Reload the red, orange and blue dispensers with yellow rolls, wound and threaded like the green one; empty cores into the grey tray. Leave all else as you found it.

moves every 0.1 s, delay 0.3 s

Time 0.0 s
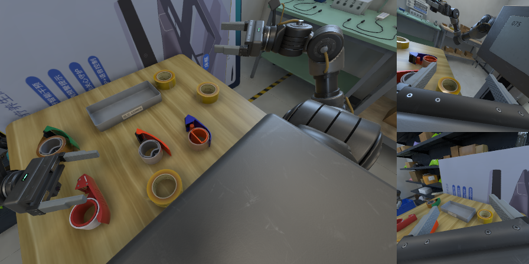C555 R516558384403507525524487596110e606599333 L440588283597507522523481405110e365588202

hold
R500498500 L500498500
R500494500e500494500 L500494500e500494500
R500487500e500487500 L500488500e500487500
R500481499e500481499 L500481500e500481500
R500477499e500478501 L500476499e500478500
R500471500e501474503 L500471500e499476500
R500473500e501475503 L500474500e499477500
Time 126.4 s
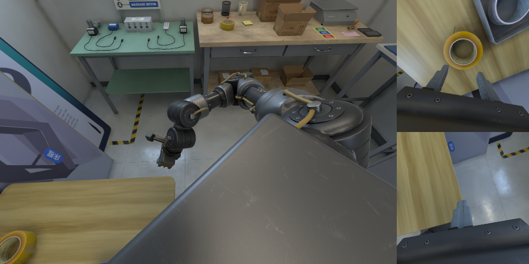C555 R460653320450586501502500600000e539593364 L326657247493600503436498423062e358568196

L499506495500501500494
L497512490499501499494
L495517486499502497496e501504501
L494523483499502496500
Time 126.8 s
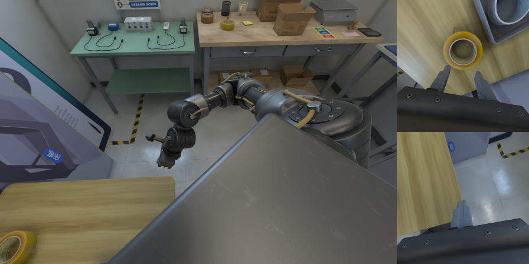C555 R460653320450586501502500600000e539593364 L326657247493600503436498423053e358568196

L493526481498502497500
L494526483498502497500
L495522487
L497520492
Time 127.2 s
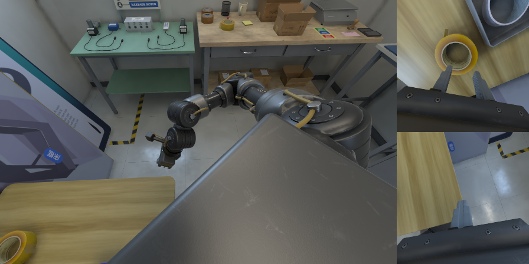C555 R460653320450586501502500600000e538593364 L324664242497600502434499425046e359570196

L499517496500500500500
L500513499
L500511500
L500508501
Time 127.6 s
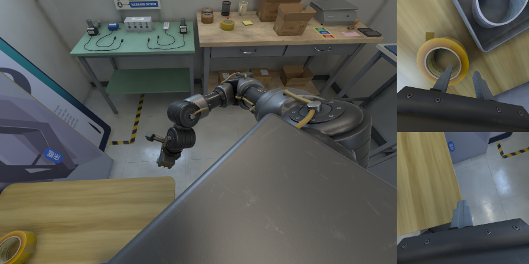C555 R460653320450586501502500600000e539593364 L322674236500600500433500426046e360575198

L500505500
L500502499
hold
L500500500500500500494
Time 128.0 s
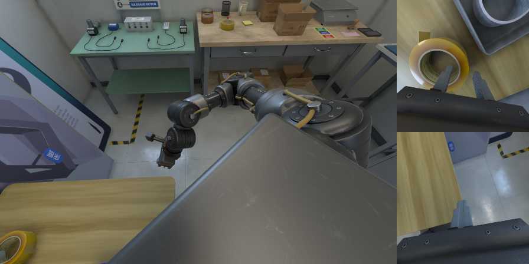C555 R460653320450586501502500600000e539593364 L322679236500600500433500426046e361579201

hold
hold
L500500500500500500494
hold
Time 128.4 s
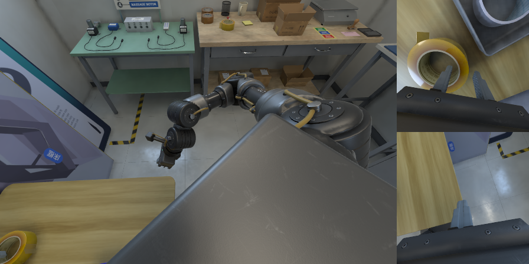C555 R460653320450586501502500600000e538593364 L322679236500600500433500426046e362579201

L500500500500500500494
hold
L501499500500500500494
hold
